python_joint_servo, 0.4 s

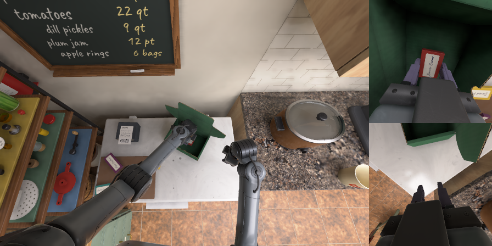R joints -11 -8 2 112 -25 -100 -47, 362 -186 1055, 1 5 -100, 93 -37 0, 36. L joints 24 -10 -28 41 -8 -66 -76, 474 18 889, -1 0 -100, -93 38 1, 51. Torso joints 721. Base. Camera 216 7 1828, 36 4 -93, 12 -99 0
right.servo_j([-0.199, -0.134, 0.039, 1.951, -0.441, -1.752, -0.821])
right.gripper.move(0.036)
left.servo_j([0.416, -0.172, -0.483, 0.711, -0.132, -1.159, -1.331])
left.gripper.move(0.051)
torso.move(0.721)
base.move(0.000, 0.000, 0.000)

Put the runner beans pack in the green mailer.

right.servo_j([-0.199, -0.135, 0.040, 1.951, -0.441, -1.752, -0.822])
left.servo_j([0.471, -0.200, -0.484, 0.554, -0.119, -1.061, -1.338])
left.gripper.move(0.063)
